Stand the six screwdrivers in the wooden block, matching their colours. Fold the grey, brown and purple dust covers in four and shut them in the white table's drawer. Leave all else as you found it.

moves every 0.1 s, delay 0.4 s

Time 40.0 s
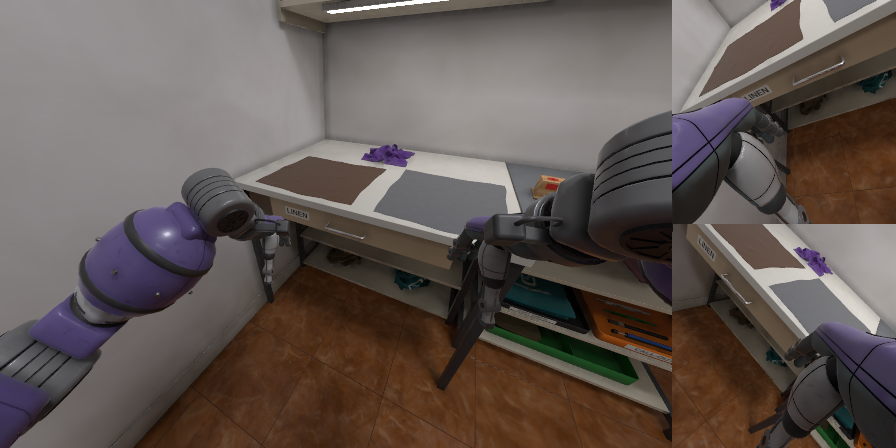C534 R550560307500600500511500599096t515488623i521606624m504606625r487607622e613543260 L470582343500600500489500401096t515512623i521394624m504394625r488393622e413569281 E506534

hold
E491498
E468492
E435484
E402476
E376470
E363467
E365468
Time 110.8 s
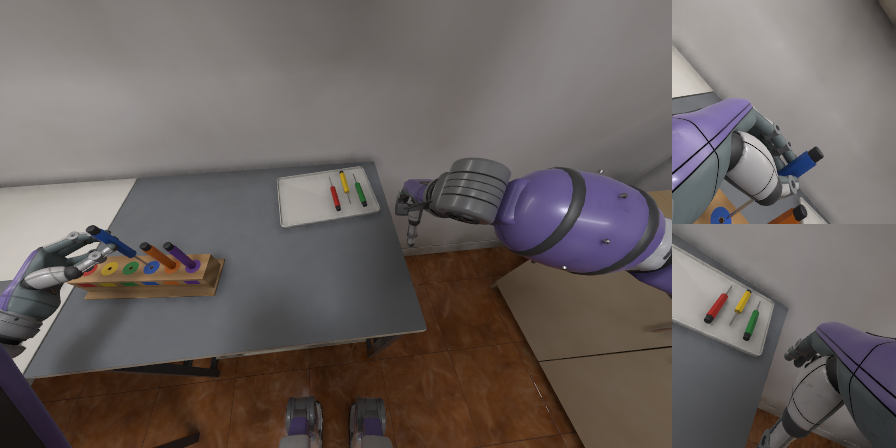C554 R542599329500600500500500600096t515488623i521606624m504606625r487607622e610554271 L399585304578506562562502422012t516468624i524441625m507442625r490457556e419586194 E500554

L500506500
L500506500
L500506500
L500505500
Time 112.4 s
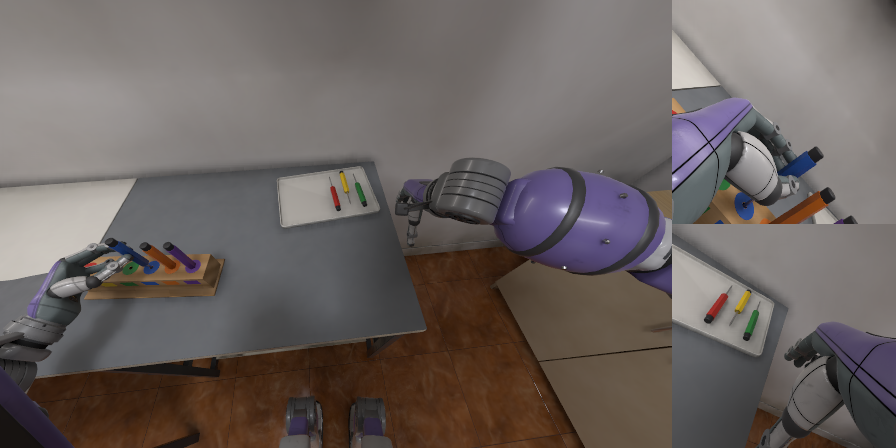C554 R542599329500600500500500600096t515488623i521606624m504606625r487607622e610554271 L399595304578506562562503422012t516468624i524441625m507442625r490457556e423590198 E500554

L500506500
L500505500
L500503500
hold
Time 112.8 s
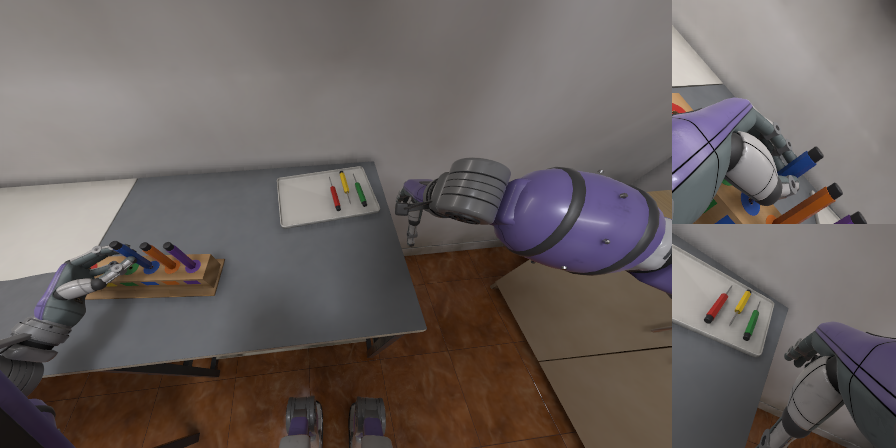C554 R542599329500600500500500600096t515488623i521606624m504606625r487607622e610554271 L399598304578506562562503422012t516468624i524441625m507442625r490457556e424591199 E500554

hold
hold
L499501500
hold
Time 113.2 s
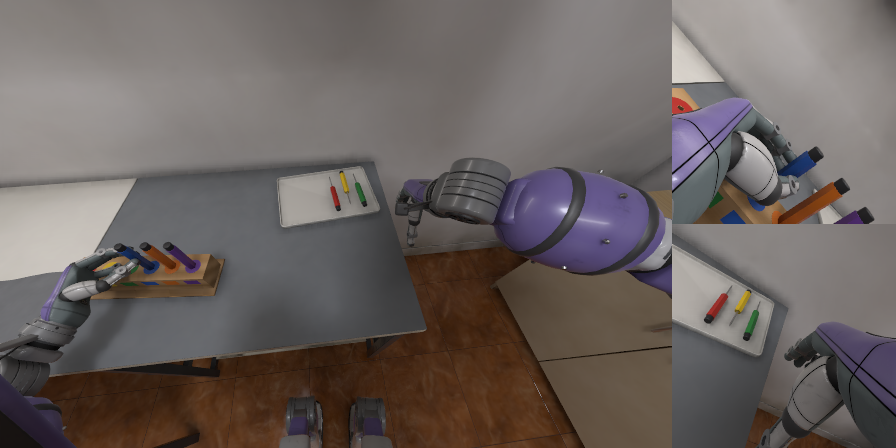C554 R542599329500600500500500600096t515488623i521606624m504606625r487607622e610554271 L399599304578506562562503422012t516468624i524441625m507442625r490457556e424591199 E500554

L500500500
L500500499t500485495i498507498
hold
hold
hold
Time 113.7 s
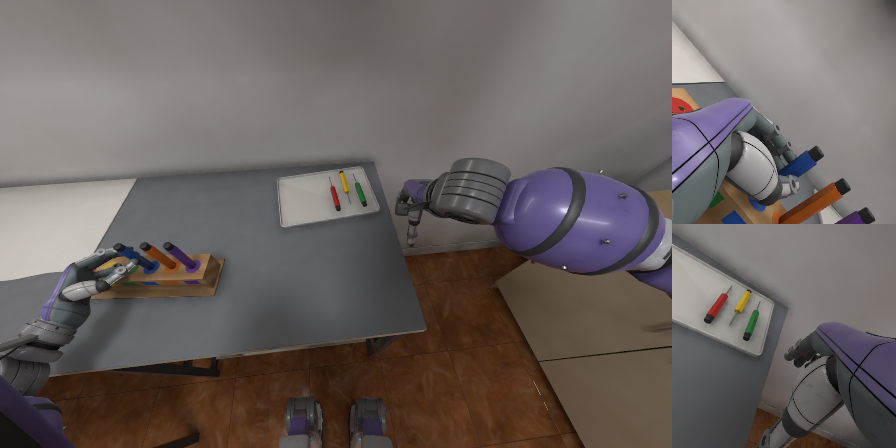C554 R542599329500600500500500600096t515488623i521606624m504606625r487607622e610554271 L399599304578506562562503422012t516468624i524441625m507442625r490457556e424591199 E500554

hold
Lt500488497i499506498m499507497
Lt500495499i500502499m500503499
Lt500501500i500499500m500499500
hold
Lt500501500i500498500m500498500
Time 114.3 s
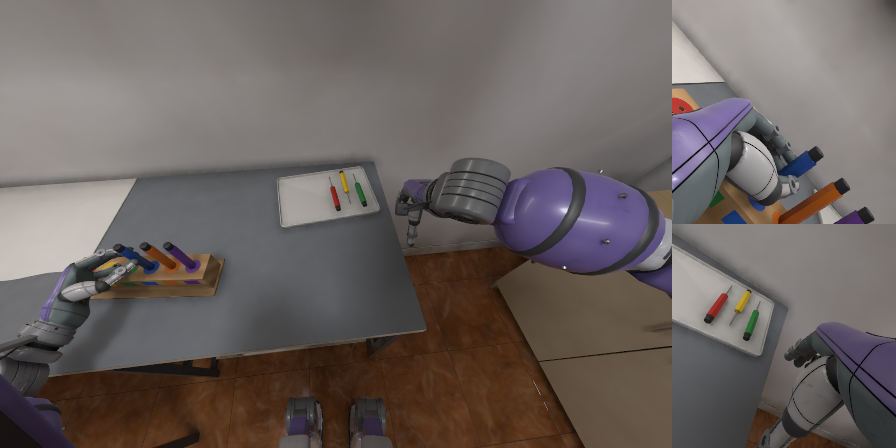C554 R542599329500600500500500600096t515488623i521606624m504606625r487607622e610554271 L399599304578506562562503422012t516468624i524441625m507442625r490457556e424591199 E500554

Lt500502500i500497500m500498500
Lt500505500i500494500m500494500r500500501
Li500494500m500492500r500502505
Li500495500r500501505
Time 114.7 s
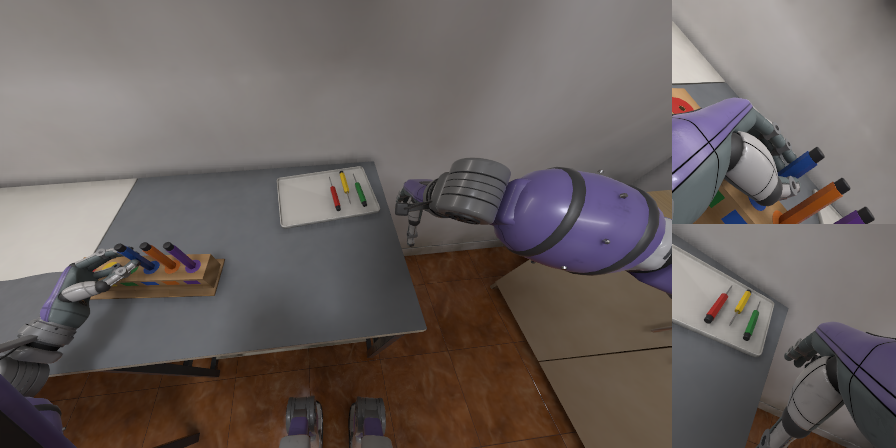C554 R542599329500600500500500600096t515488623i521606624m504606625r487607622e610554271 L399599304578506562562503422015t516470624i524439625m506441625r490457556e424591199 E500554

Lr500501505
Lr500501505
Lr500501505
hold
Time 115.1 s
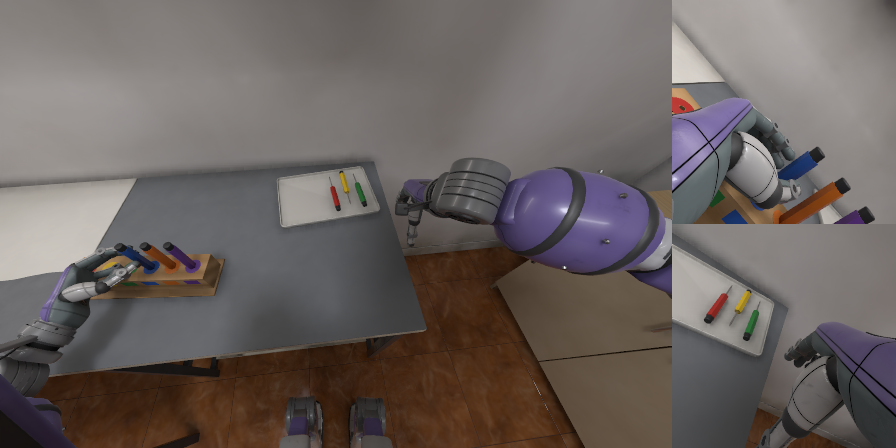C554 R542599329500600500500500600096t515488623i521606624m504606625r487607622e610554271 L399599304578506562562503422025t515474624i524433625m507434625r490458559e424591199 E500554

hold
hold
hold
hold
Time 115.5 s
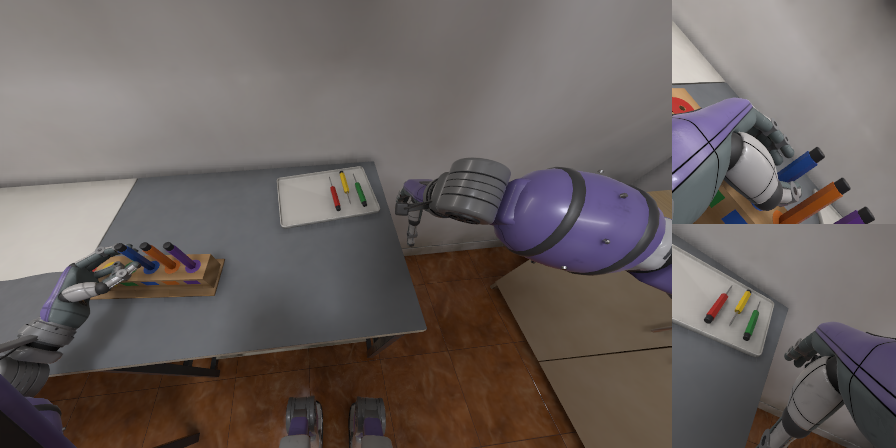C554 R542599329500600500500500600096t515488623i521606624m504606625r487607622e610554271 L399599304578506562562503422028t515475624i524432625m507432625r490459565e424591199 E500554

hold
L493492495t500499500i500501500m500501500
L487482490t500494499i500503499m500503499r500500499
L489468491t500499500i500501500m500501500r500501500
L495456496m500499500
L498450499r500500501
L501451500i500499500
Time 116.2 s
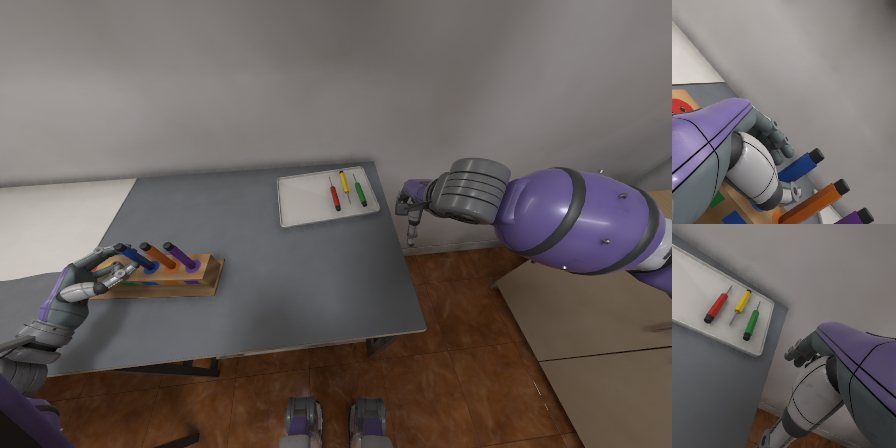C554 R541599329500600500500500600096t515488623i521606624m504606625r487607622e610554271 L397597302578506563563503422027t515474624i524432625m507432625r490459566e422590197 E500554

L507455504502503503500t500501500
L514464509503506506500e482487501
L521480514504508509500
L526493516505510512500
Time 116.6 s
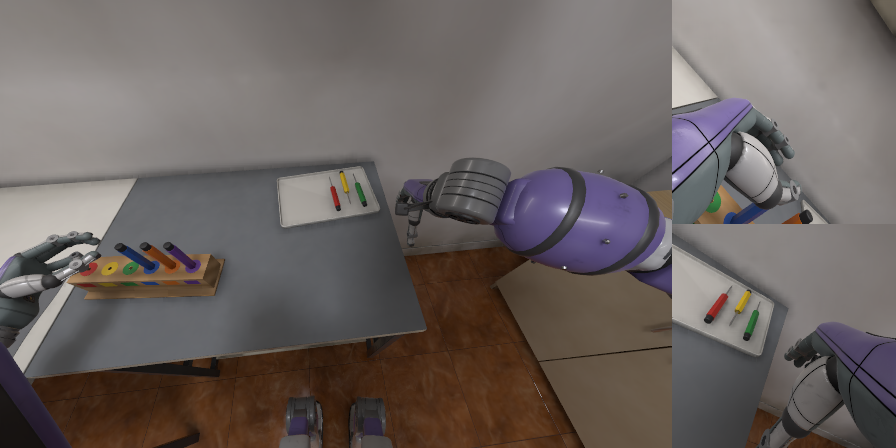C554 R542599329500600500500500600096t515488623i521606624m504606625r487607622e610554271 L394578300578506562562503422026t515473624i524433625m507432625r490460566e416583192 E500554

L528499517505511514500
L528499518504511514500
L529499518504512513500
L529500517505512513500
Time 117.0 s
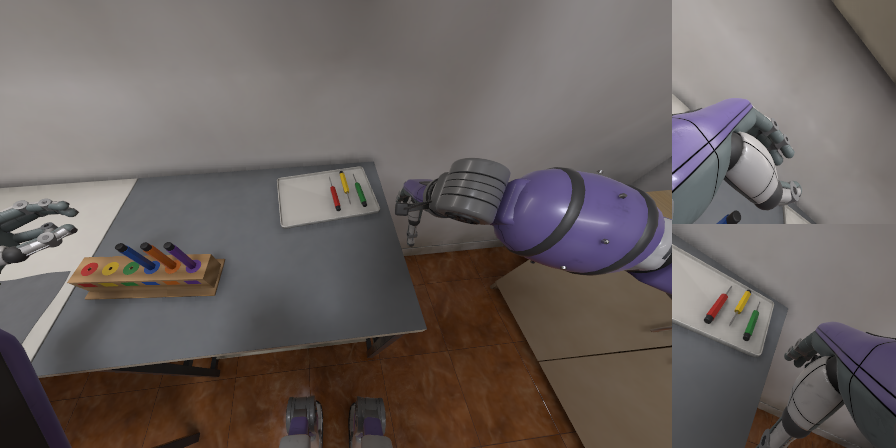C554 R542600329500600500500500600096t515488623i521606624m504606625r487607622e610554271 L402566305583513555554513417027t515474624i524432625m507432625r490460566e410580195 E500554

L529500517505511514500
L529499517505511514500
L529498517505511514500
L529499518505511513500e483491525
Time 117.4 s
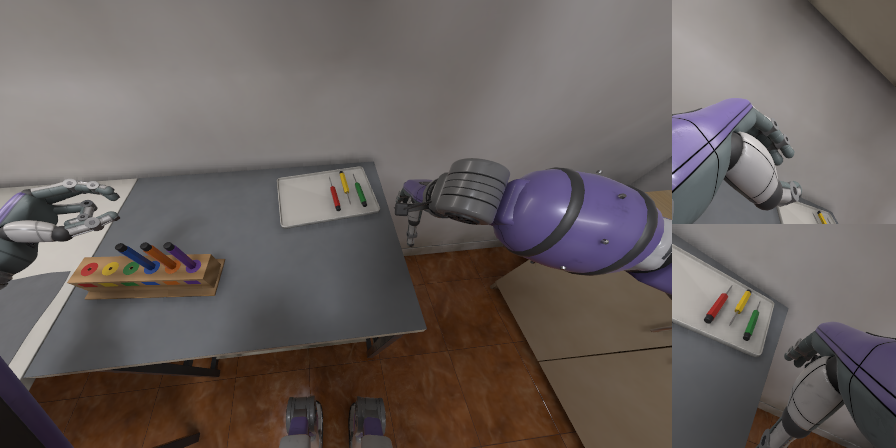C554 R542600329500600500500500600096t515488623i521606624m504606625r487607622e610554271 L415566312587527541534528410027t515474624i524432625m507432625r490460566e404581204 E500554

L529499518504511513500e482489527
L529499517504511514500
L529499516505511514500
L529499517505511513500
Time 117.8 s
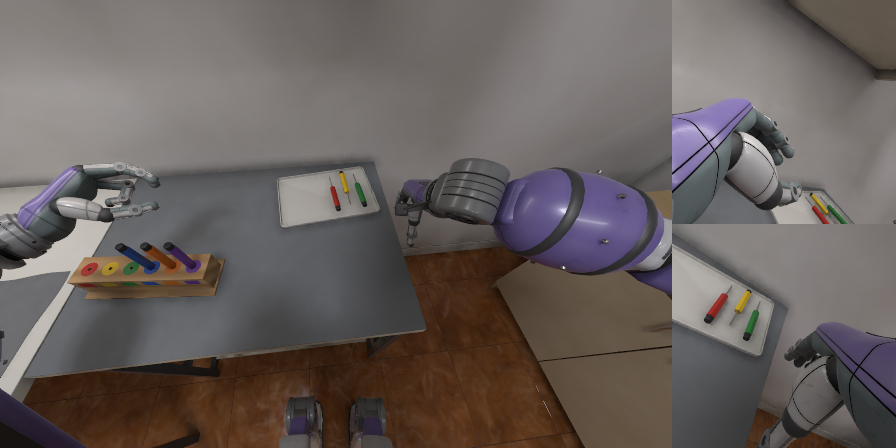C554 R542600329500600500500500600096t515488623i521606624m504606625r487607622e610554271 L427566319586542529511540409027t515474624i524432625m507432625r490460566e398578215 E500554

L530499518505511513500
L530499517505511513500
L530499516504511513500
L530499516504511514500
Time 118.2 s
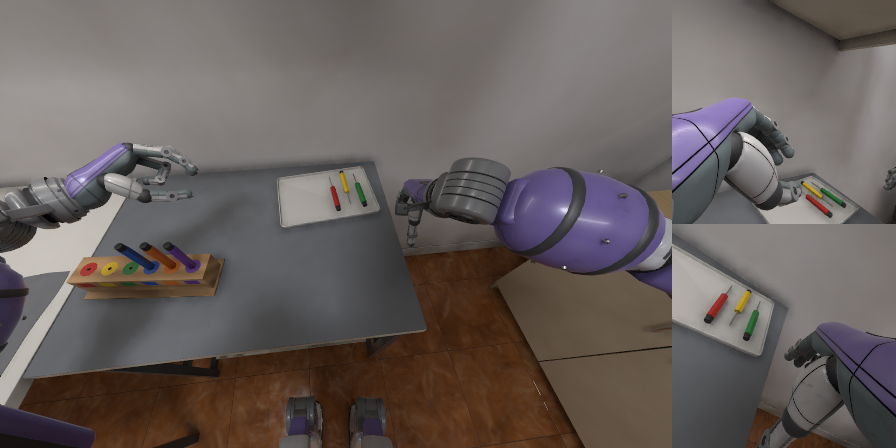C554 R542599329500600500500500600096t515488623i521606624m504606625r487607622e610554271 L440566326579558518487546412027t515474624i524432625m507432625r490460566e392573229 E500554

L530499517505511513500
L530499517505511513500
L530499516505511513500
L531499517505511514500
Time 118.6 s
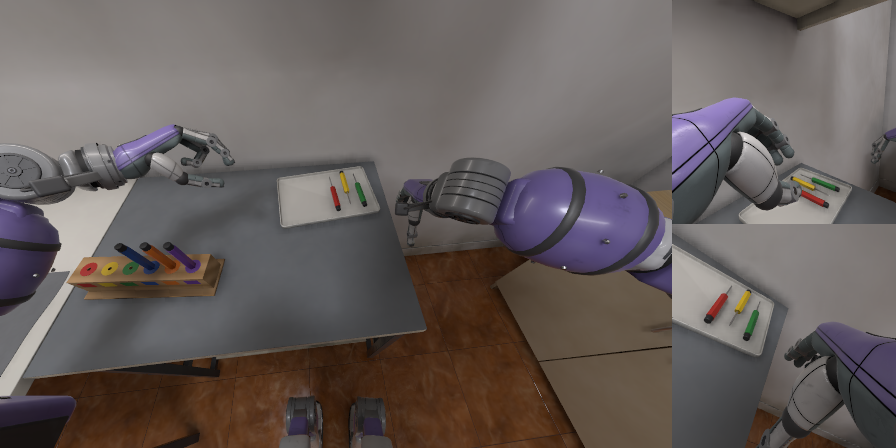C554 R542599329500600500500500600096t515488623i521606624m504606625r487607622e610554271 L453567333568572509462546420027t515474624i524432625m507432625r490460566e390568246 E500554

L532499517505511514500
L532501516505510513500
L535509518505510512500
L537518520505510512500
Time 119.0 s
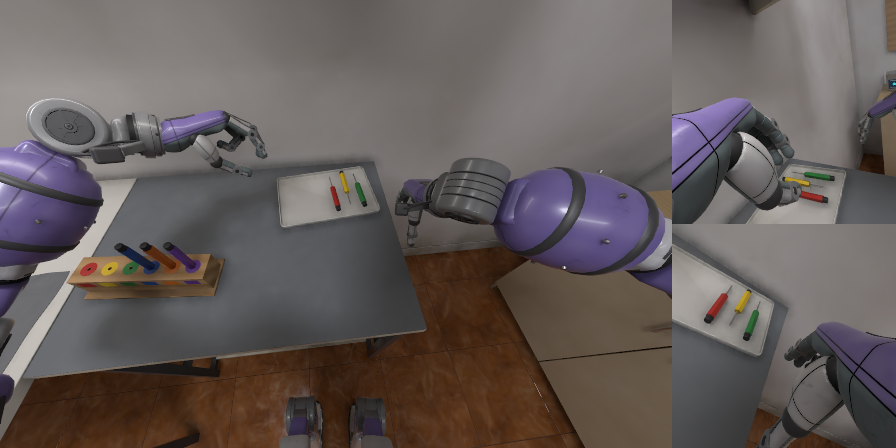C554 R542599329500600500500500600096t515488623i521606624m504606625r487607622e610554271 L466567340553585504440541432027t515474624i524432625m507432625r490460566e397566264 E500554

L538523520504510511500
L540526520504509511500
L539527520504508511500
L539528521504509511500
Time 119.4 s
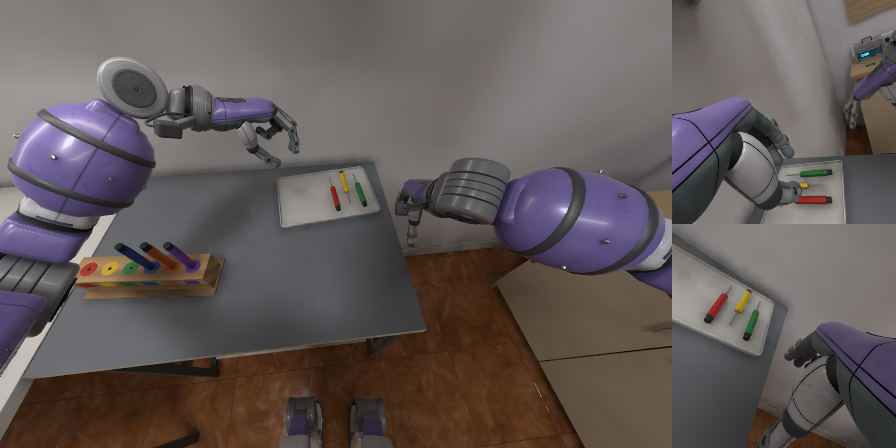C554 R542599329500600500500500600096t515488623i521606624m504606625r487607622e610554271 L480570348536593503423532445027t515474624i524432625m507432625r490460566e409565280 E500554

L538527520504509510500
L539528520505509510500
L539528520505508510500
L538529520504508510500
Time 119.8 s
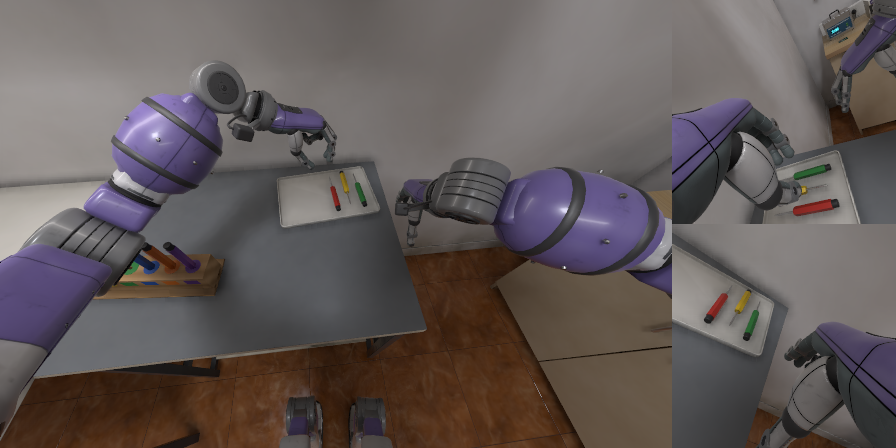C554 R542599329500600500500500600096t515488623i521606624m504606625r487607622e610554271 L497582357520598504411520459027t515474624i524432625m507432625r490460566e426563292 E500554

L532533517504507509500
L524539512503505507500
L513540507
L504536503501500500500
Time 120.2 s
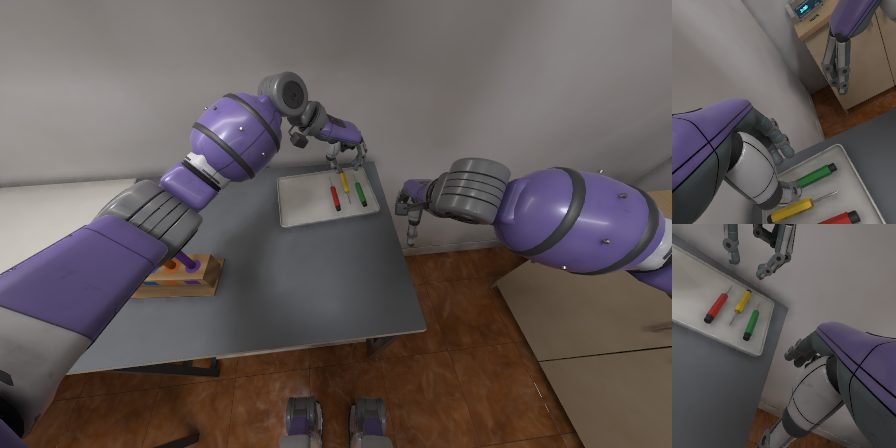C554 R542599329500600500500500600096t515488623i521606624m504606625r487607622e610554271 L513594366505600508404507472027t515474624i524432625m507432625r490460566e447559300 E500554

L500529500
L500520500
L500510500e502499500
L500504500500500500500e498498501
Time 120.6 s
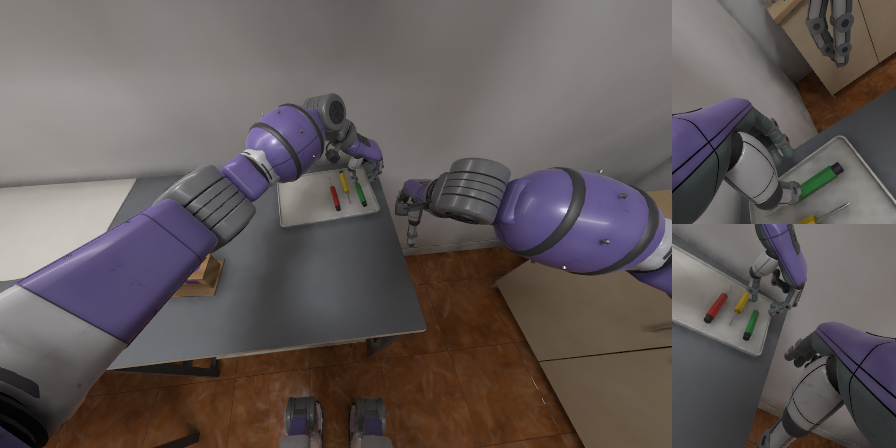C554 R541599329500600500500500600096t515488623i521606624m504606625r487607622e610554271 L521610371497599511402500479027t515474624i524432625m507432625r490460566e461558300 E500554

Le498499501
hold
Lt500499500i500502500m500502500
L500501499t500496500r500500499
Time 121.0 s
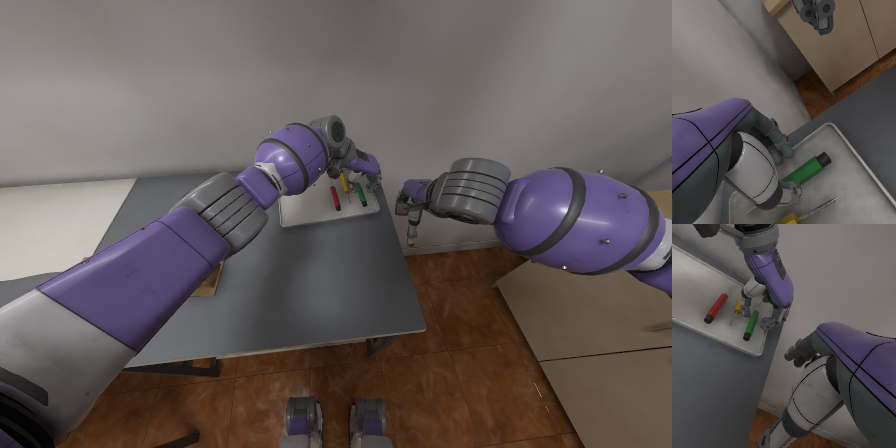C554 R541599329500600500500500600096t515488623i521606624m504606625r487607622e610554271 L521618371498599512402500479027t515474624i524432625m507432625r490460566e463559300 E500554

L500503499t500499500i500501500r500501500
L500505499t500496499i500502499m500502499r500500499
L500505499t500501500i500500501m500500501r500500501e500498501
L500505499i500499500e499497501
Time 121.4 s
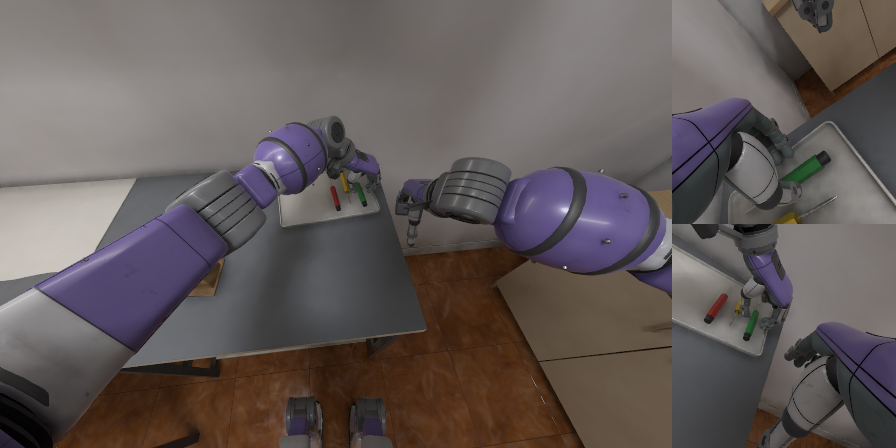C554 R542599329500600500500500600096t515488623i521606624m504606625r487607622e610554271 L521618371498599512402500479026t515474624i524433625m507433625r490460566e462559300 E500554

L500505500m500499501e500498501
L500506499
L500505499
L500504499r500500499
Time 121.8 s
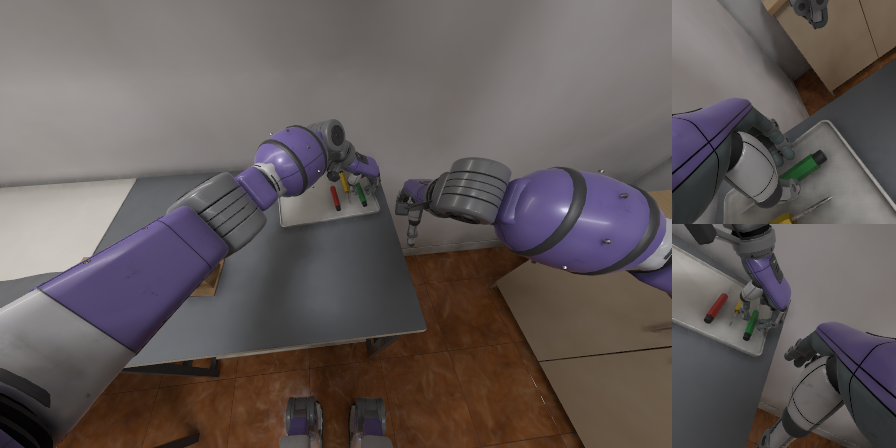C554 R542599329500600500500500600096t515488623i521606624m504606625r487607622e610554271 L521620370498599512402500479022t515471624i524434625m507434625r490460566e462559300 E500554

L500503499
hold
L500501500
hold
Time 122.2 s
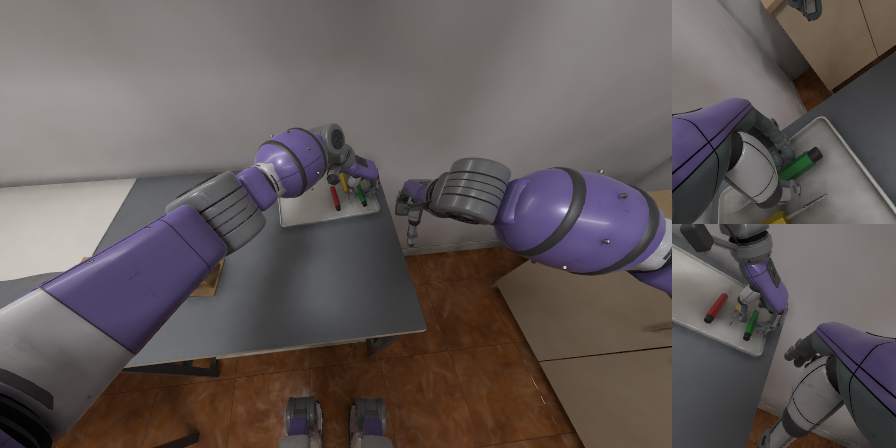C554 R542599329500600500500500600096t515488623i521606624m504606625r487607622e610554271 L521622370498599512402500479024t515472624i524433625m507433626r490460567e463559300 E500554

hold
Lt500499500i500501500m500503499
Lt500496500i500504500m500506499
hold
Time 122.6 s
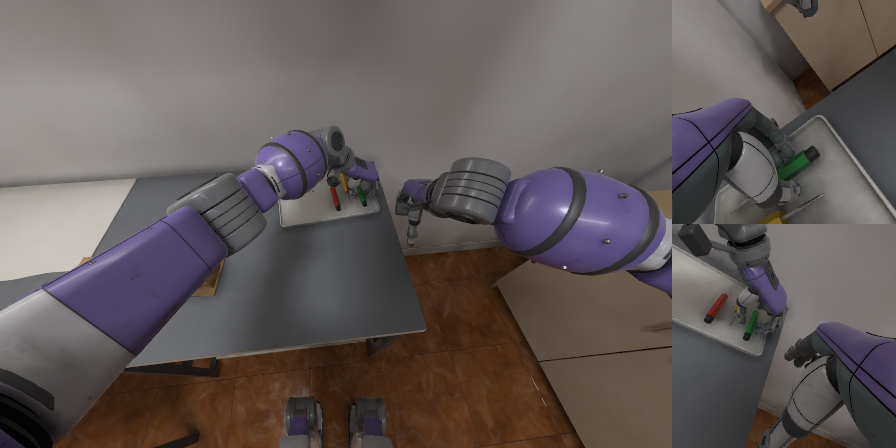C554 R542599329500600500500500600096t515488623i521606624m504606625r487607622e610554271 L521623370498599512402500479024t515473624i524433625m507433626r490460566e463559300 E500554

Li500504500m500504500
Lt500497500i500504500m500504500
Lt500497500i500504500m500504500
Lt500501500i500504500m500499500
Lt500498500i499500500m500501500
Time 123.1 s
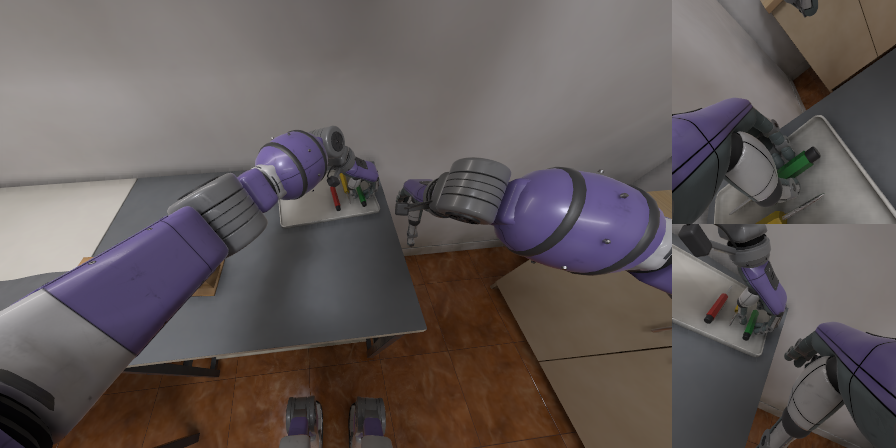C554 R542599329500600500500500600096t515488623i521606624m504606625r487607622e610554271 L521623370498599512402500479017t515469624i524437625m507439625r490460566e463559300 E500554

Lt500492498i499502499m499503498r500500499
Lr500500497
Li500503499m500504499
Lm500504499r500500497
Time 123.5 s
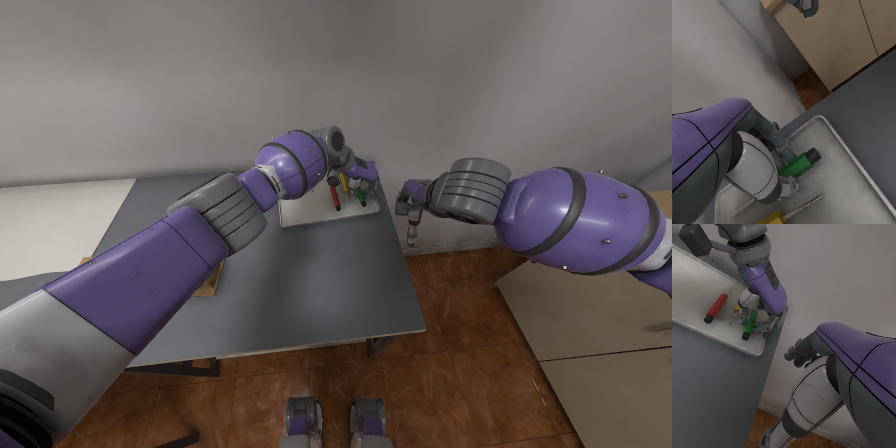C554 R542599329500600500500500600096t515488623i521606624m504606625r487607622e610554271 L521623370498599512402500479015t515470624i524440625m507440625r490460566e463559300 E500554

Lr500499498
hold
hold
L500488500
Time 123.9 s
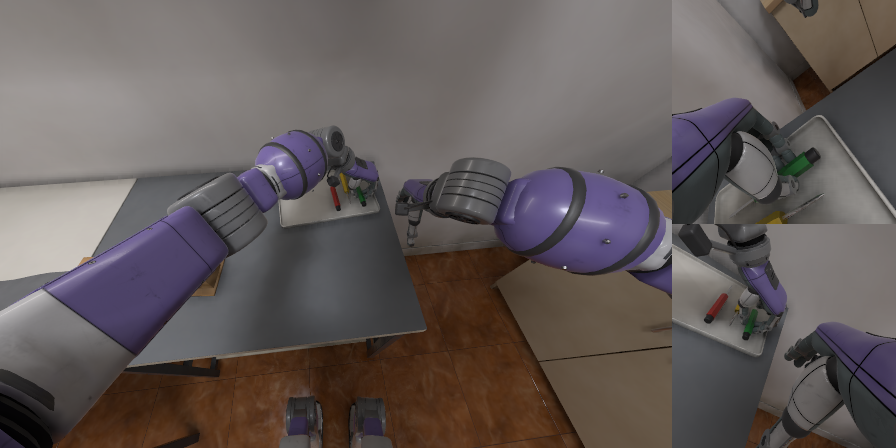C554 R542599329500600500500500600096t515488623i521606624m504606625r487607622e610554271 L521623370498599512402500479013t515468624i524439625m506441625r490460563e463559300 E500554

L500474500
L499461500e481487507
L496455498t500497499i500502500m500502500r500500499e477485507
L487458494498497496500t500504502i500499501m500500501r500501505e467492503
L488476494t500501502i500502501m500502501
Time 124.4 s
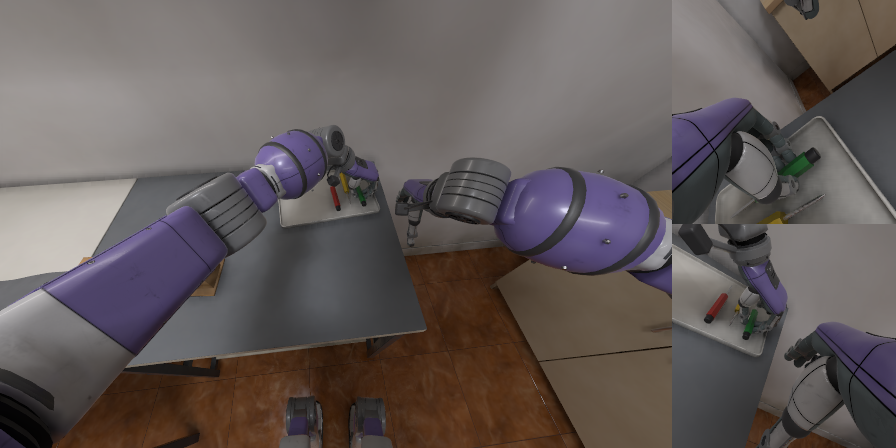C554 R541599329500600500500500600096t515488623i521606624m504606625r487607622e610554271 L521619370498599512402500479007t515464623i523441625m506443624r490459561e460558300 E500554

L494493498499498498500t500500502i500503501m500503501
L500500500t500496500i500505500m500504500
Lt500495500i500506500m500503500
Li500503500m500501500
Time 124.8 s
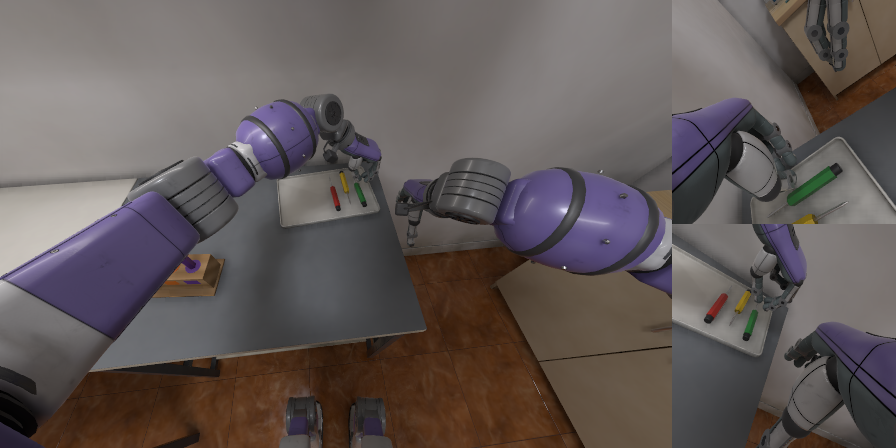C554 R541599329500600500500500600096t515488623i521606624m504606625r487607622e610554271 L518602368500599511403503476005t515463623i523442625m506445625r490460564e448555302 E500554

Lt500492497i499504498m500503498r500500499
Lt501486495i498507497m500507497r500500497 E512498
Lt502483493i498508497m499509496 E538493
Lr500500497 E572488
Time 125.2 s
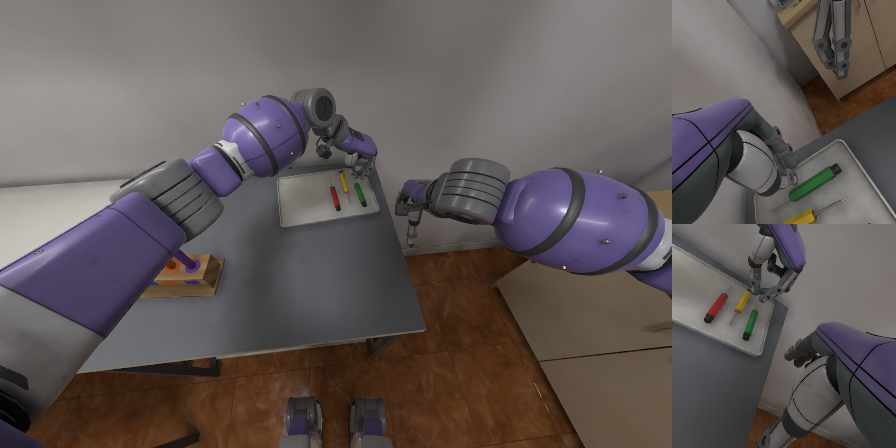C554 R541599329500600500500500600096t515488623i521606624m504606625r487607622e610554271 L517601368501599510403503475000t515460624i524447626m506449625r490460566e448555302 E500554

Lr500500497 E599484
Lr500500497 E607482
Lt501486494i499507497m500506497r500500497 E595484
Lr500499497 E566489
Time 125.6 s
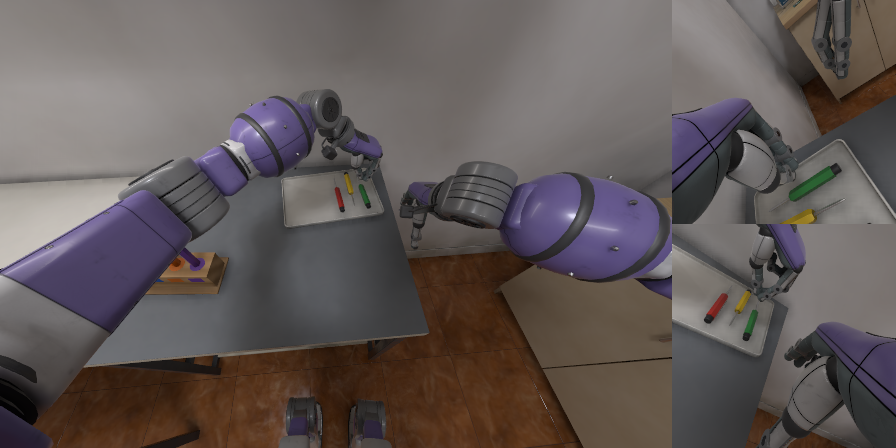C553 R549600325500600500508500600096t515488623i521606624m504606625r487607622e613554261 L529602366502599510401503484000t515456623i523449625m506451625r490460564e454555306 E505554

hold
Lt501487494i498506498m499506497r500499497
Lm499505497r500499498
hold
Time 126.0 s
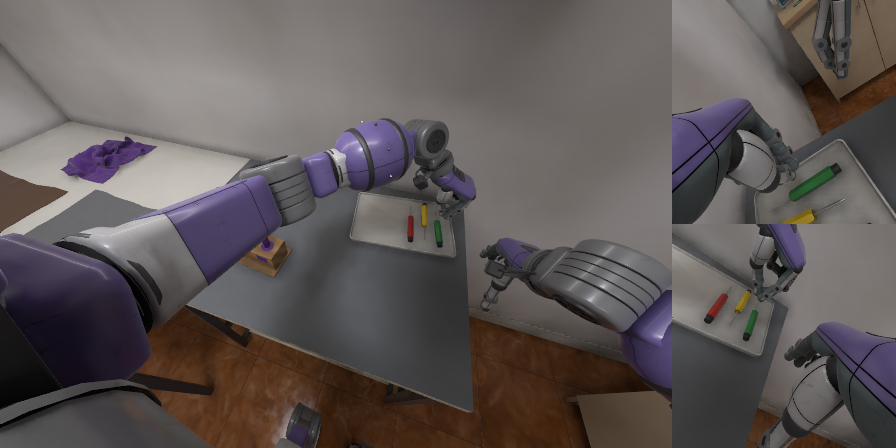C549 R583601295500600500549500587096t515488623i521606624m504606625r487607622e614555211 L582603342506599508404503527000t515456623i524450625m506451625r490460560e488556318 E530549

Li499506497r500499499
Lr500499499
Lt501488494
L500502500t501493496i499502499m500502499r500500501
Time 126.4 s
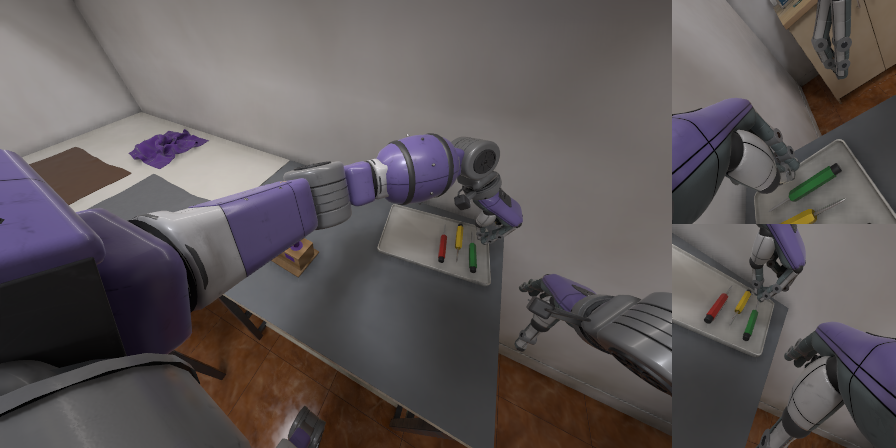C548 R588601288500600500556500583096t515488623i521606624m504606625r487607622e612555202 L590603334507599508406503534000t515455623i524449625m504451624r490458557e496556319 E534549

L501506500t500506500i500493501m500492501r500501505
L502510500500500501500t499518502i501484502m501482502r500502508
L503512499t499520502i501483502m501481502r500500507
L503514499499500501500i500488500m501487501r500501505
L503514500499501501500t500506500i499495499m501495500r500501503
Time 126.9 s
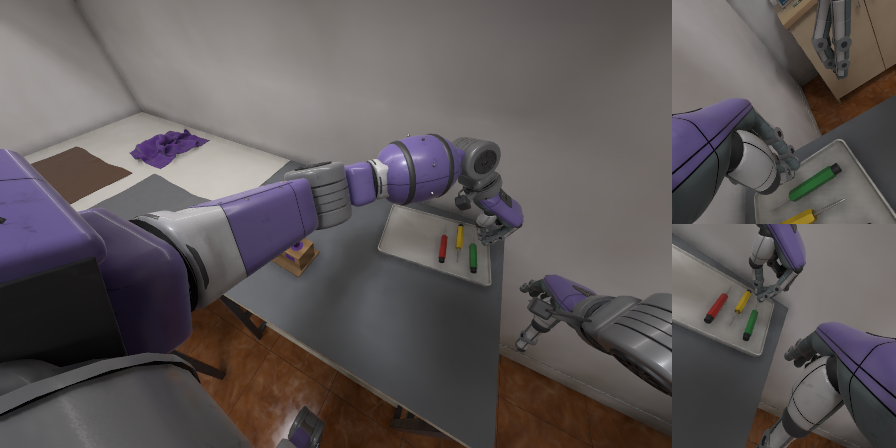C548 R588601288500600500556500583096t515488623i521606624m504606625r487607622e612555202 L590604335507599508406503534000t515455622i525449625m504451624r490457556e496557319 E534549

L503513500i499499499
L504514500500500501500
L504514500500500502500i499501500m500501500
L503513500
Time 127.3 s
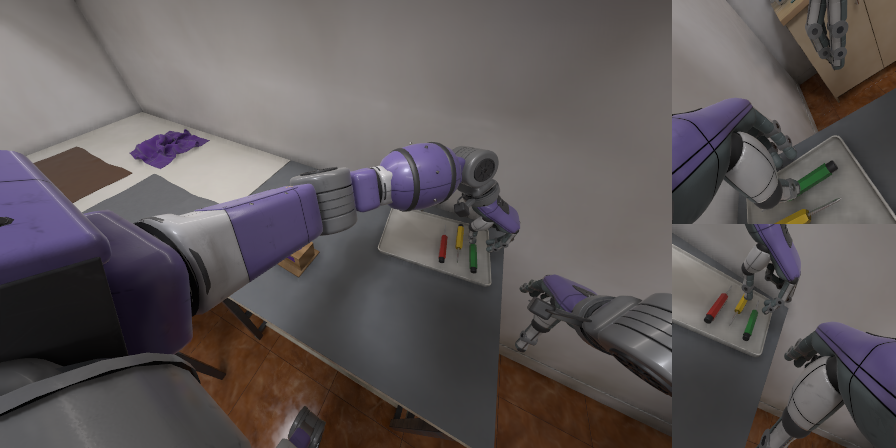C548 R588601288500600500556500583096t515488623i521606624m504606625r487607622e612555202 L591609334505600507406502535028t514475624i525432626m505432626r490459565e499558316 E534549

L503512500t500499501
L502511499499500501500
L502509499
L502506500m500500499
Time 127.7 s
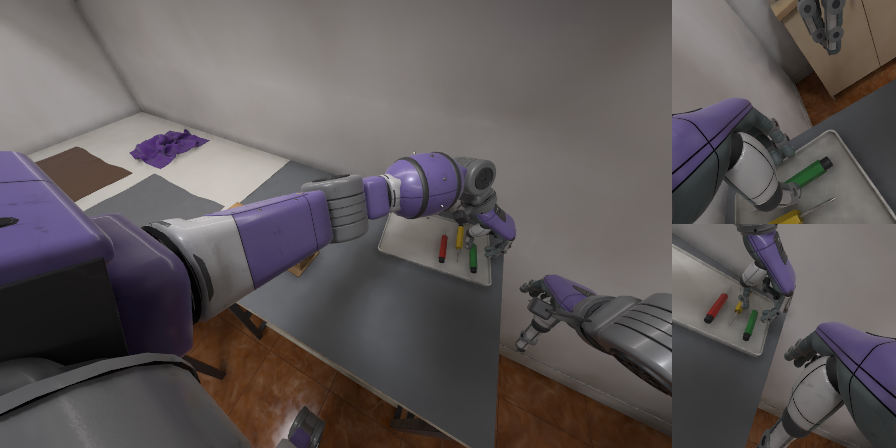C548 R588601288500600500556500583096t515488623i521606624m504606625r487607622e612555202 L593615334503600507406501535028t515475624i524432626m506432626r490460566e504558313 E534549

hold
L500501500
hold
hold
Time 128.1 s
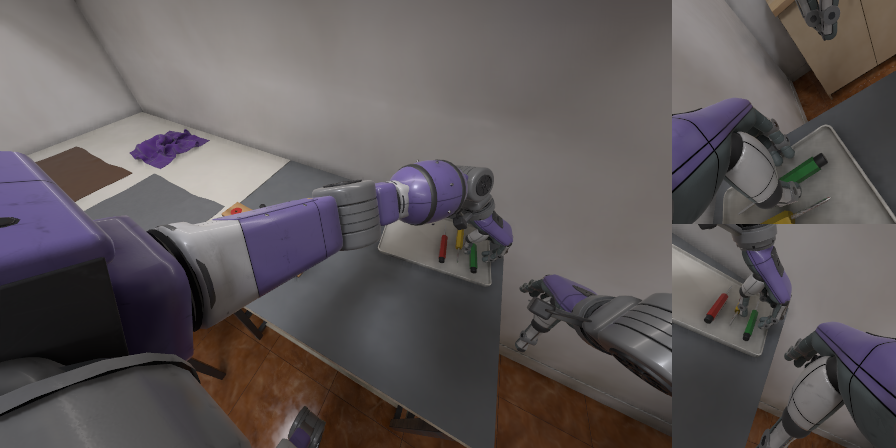C548 R588601288500600500556500583096t515488623i521606624m504606625r487607622e612555202 L594620334502600505406500535027t515474625i524432626m506432626r490460566e507558310 E534549

hold
L500501500500501500500
L500503500e502496501
L500504500e502496501
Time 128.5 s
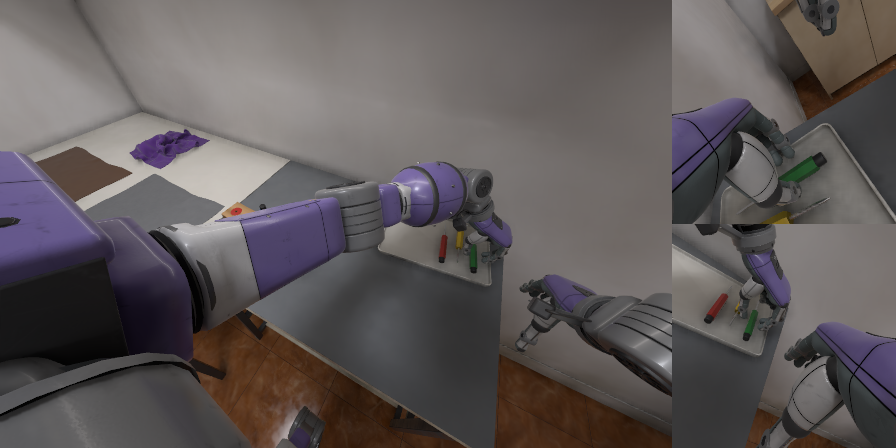C548 R588601288500600500556500583096t515488623i521606624m504606625r487607622e612555202 L594620334502600506406500535027t515474625i524432626m506432625r490460566e507558310 E534549

L500505501e503498499
L501505500e504498497
L500505500e504499497
L500505500e504499497
L500506499
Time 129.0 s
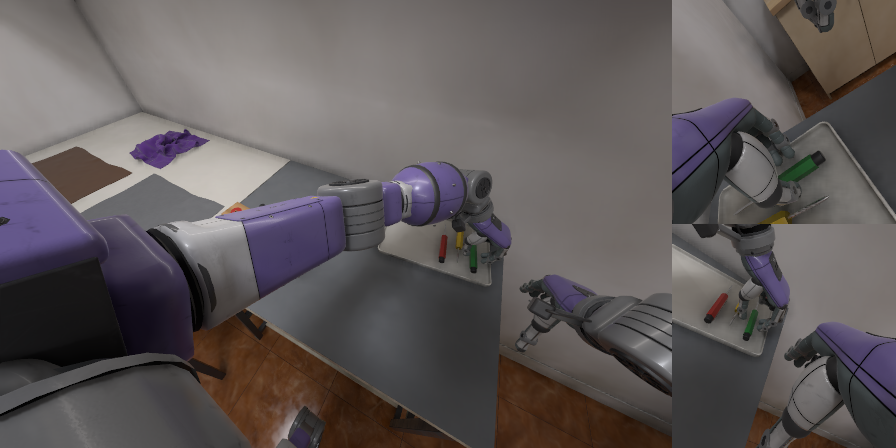C548 R588601288500600500556500583096t515488623i521606624m504606625r487607622e612555202 L594622334502600506407500536027t515474625i524432626m506432625r490460566e508557309 E534549

L500504500
L500503500
R500500500
hold
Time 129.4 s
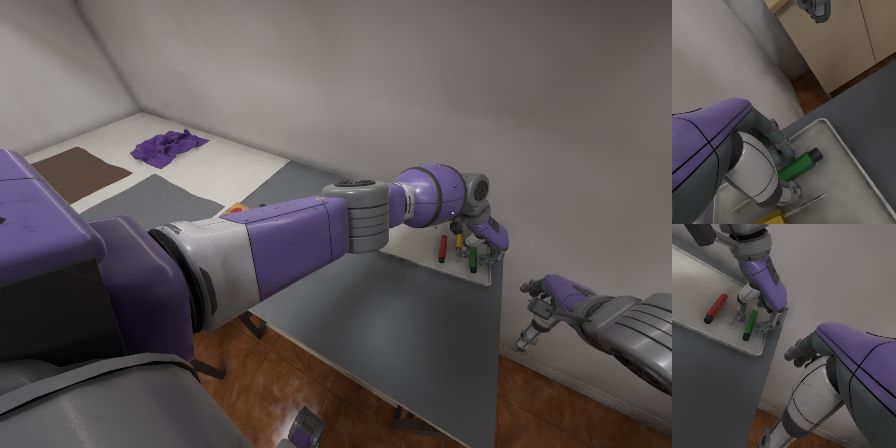C548 R588601288500600500556500583096t515488623i521606624m504606625r487607622e612555202 L594624334502600506407500536027t515474625i524432626m506432625r490460566e510557308 E534549

hold
Lt500495500i500505500m500504501
Lt500494500i500506500
Lt500494500i500506500m500505500
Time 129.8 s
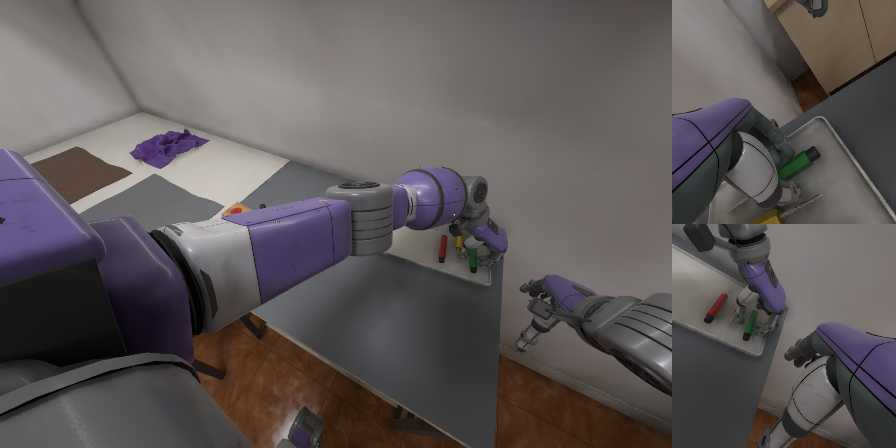C548 R588601288500600500556500583096t515488623i521606624m504606625r487607622e612555202 L594625334502600506407500536027t515474625i524433626m506432625r490460566e511557308 E534549

Lt500494500i500507500m500506500
Lt500495500i500507500m501506500
Lt500498499i499503499m500501499
Lt501490497i499505498m500503498r500500499
Lt502483494i498507497m499505496r500500497
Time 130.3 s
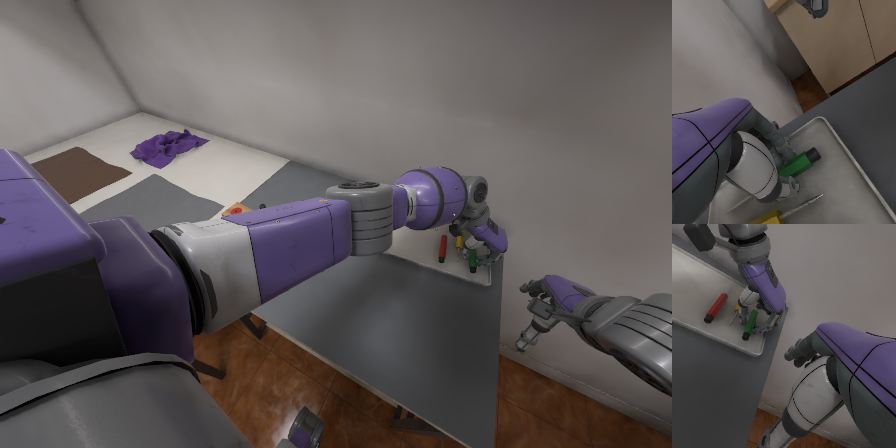C548 R588601288500600500556500583096t515488623i521606624m504606625r487607622e612555202 L594625334503600505407500536016t515468625i524438626m506438626r490460566e511557308 E534549

Lt502481493i498509496m500508496
Li498509497r500500497
Li499510497m500508497r500500497
L500501501
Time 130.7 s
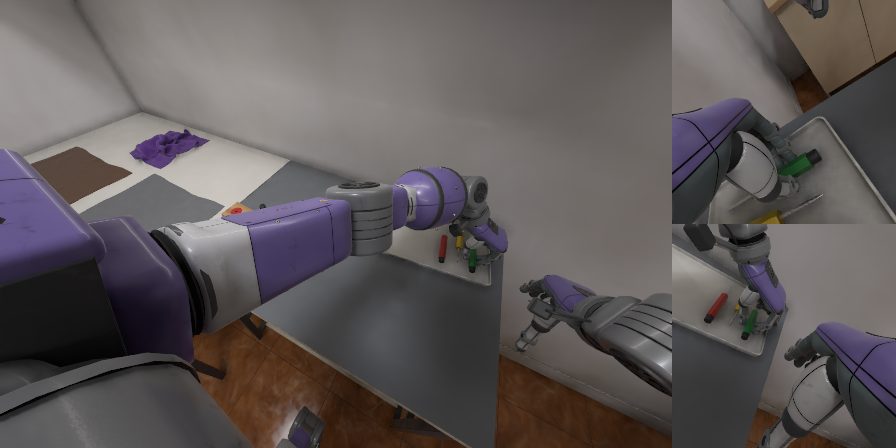C548 R588601288500600500556500583096t515488623i521606624m504606625r487607622e612555202 L594625334502600505407500536013t515467625i524439626m506439625r490460565e511557308 E534549

Lr500500497
hold
Lr500499497
L500500500
